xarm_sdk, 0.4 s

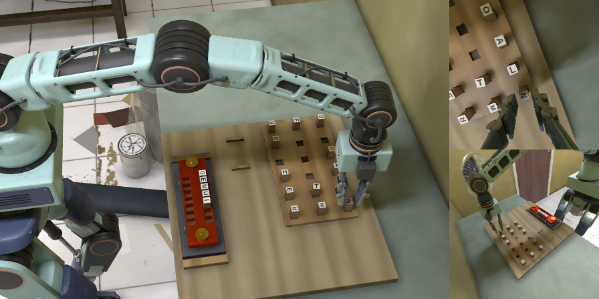R 691 -131 82, 0 0 -100, 99 -12 0, 26. Base. Camera 324 -823 1162, 9 62 -78, 99 -15 0
arm.set_servo_cartesian([690.9, -131.3, 82.4, 179.9, 0.0, 82.9])
arm.set_gripper_position(160)
base.move(0.0, 0.0, 0.0)

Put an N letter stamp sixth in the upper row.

arm.set_servo_cartesian([691.5, -131.5, 65.4, 179.9, 0.0, 82.9])
base.move(-0.1, 0.0, 0.0)
